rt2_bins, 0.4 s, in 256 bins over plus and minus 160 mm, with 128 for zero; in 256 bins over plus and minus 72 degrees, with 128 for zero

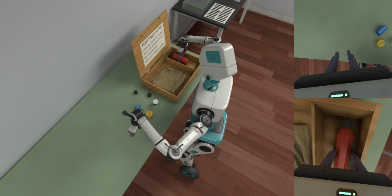R 400 -605 35, 0 0 -100, -21 -98 0, 59. L 466 406 242, 15 1 -99, 1 -100 -1, 34. Base. Camera 132 1017 1621, 21 -54 -81, -93 -36 0

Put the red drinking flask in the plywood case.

0 128 128 127 128 128 128 108 128 128 128 128 128 128 187 128 128 128
